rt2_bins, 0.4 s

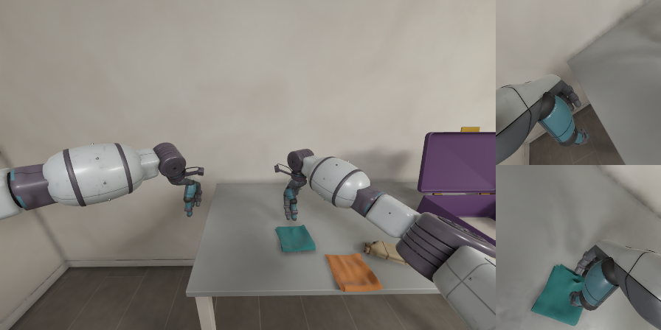R 860 -192 871, -62 0 -79, 79 0 -62, 45, tips 21 26 153, 30 91 155, 5 91 155. L 827 222 943, -17 0 -99, -99 3 17, 56, tips 21 -20 153, 30 -96 154, 6 -97 154. Base. Head 0 24. Camera 239 0 1391, 91 0 -41, 0 -100 0

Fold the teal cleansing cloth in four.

0 122 124 139 129 76 133 158 128 128 128 128 128 128 128 128 128 128 128 128 128 128 128 135 128 128 128 128 128 128 128 128 128 128 128 128 128 128
